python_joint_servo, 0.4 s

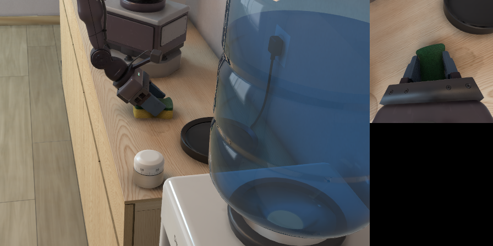R joints 1 62 17 118 56 38 12, 226 202 28, -41 65 -64, 84 54 1, 48. Camera 1245 806 688, -76 -39 -52, -50 86 8
arm.servo_j([0.016, 1.078, 0.295, 2.059, 0.981, 0.663, 0.203])
arm.gripper.move(0.048)

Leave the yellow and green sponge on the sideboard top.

arm.servo_j([0.024, 1.053, 0.291, 2.091, 0.974, 0.666, 0.203])
arm.gripper.move(0.046)
